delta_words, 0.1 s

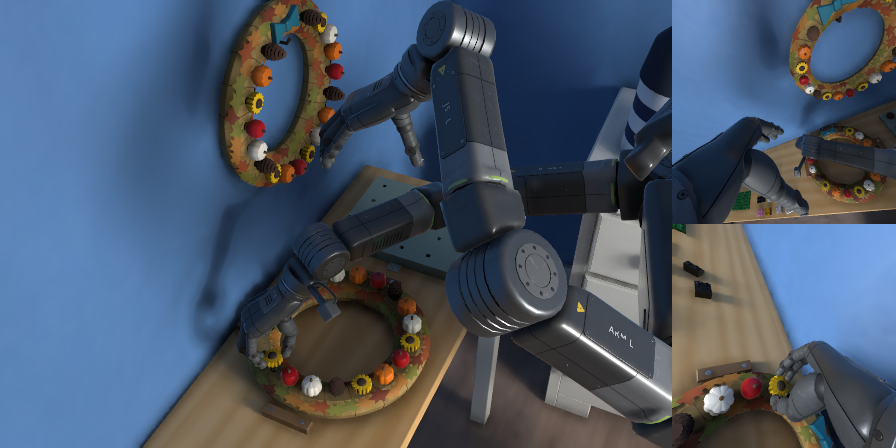R -161 1058 868, 0 100 0, -96 0 -29, 26, tips 15 24 124, 24 65 126, 6 65 125, -10 43 56, -22 42 51. L 20 657 885, 0 100 0, 97 0 -23, 96, tips 15 12 123, 21 -106 124, 4 -106 125, -13 -107 122, -28 -104 102. Base. Camera 1139, -3 66 75, 100 5 0

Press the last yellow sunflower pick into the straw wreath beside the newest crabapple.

R down 6 close 15t502520495i498489497m500491497r500500500l501500500 L right 0 B500500500
